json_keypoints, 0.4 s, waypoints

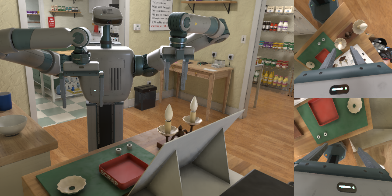R 507 -126 1132, 0 0 -100, 0 -100 0, 128. L 524 245 1197, 0 0 -100, 5 100 0, 59. Base. Camera 1479 -106 1473, -92 23 -31, 23 97 4
{"right": {"points": [507.1, -125.6, 1251.6, 507.0, -51.8, 1131.4, 506.9, -199.8, 1131.7]}, "left": {"points": [524.1, 245.1, 1316.6, 526.1, 284.9, 1196.8, 521.8, 206.0, 1196.5]}, "base": [0.0, 0.0, 0.000]}

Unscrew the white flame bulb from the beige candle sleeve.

{"right": {"points": [507.2, -125.8, 1251.5, 506.9, -51.9, 1131.4, 506.9, -199.9, 1131.6]}, "left": {"points": [535.6, 224.8, 1293.6, 558.8, 256.3, 1173.4, 512.2, 192.4, 1173.7]}, "base": [0.1, -0.1, 0.000]}
